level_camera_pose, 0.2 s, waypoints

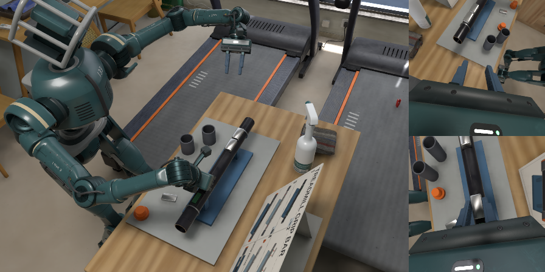R -61 944 711, 28 82 50, 88 0 -48, 25. L 53 865 1166, -16 72 -67, -97 1 24, 40. Base. Camera 1082, -5 72 69, 100 7 0
R485736428528582550588500452025 L513716542484572433403501524040 B500500500

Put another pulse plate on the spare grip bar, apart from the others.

R485736428528582550588500452015
